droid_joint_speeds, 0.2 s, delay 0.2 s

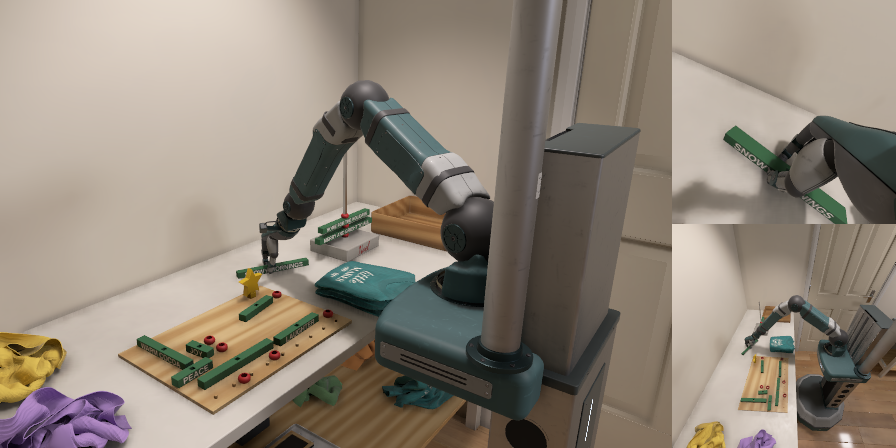R joints 15 52 91 -2 14, 698 -148 766, 7 13 -99, 90 -44 1, 6, tips 16 32 124, 16 62 126, 7 45 62. Torso joints 569. Base. Camera -283 837 1371, 57 -75 -33, -80 -61 0

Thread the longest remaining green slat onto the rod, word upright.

[-0.04, 0.02, -0.06, 0.05, -0.68, 1.00, 0.000, 0.000, 0.000, 0.000, 0.000, 0.000, 0.000, 0.000, 0.000, 0.000, 0.000, 0.000, 0.00]
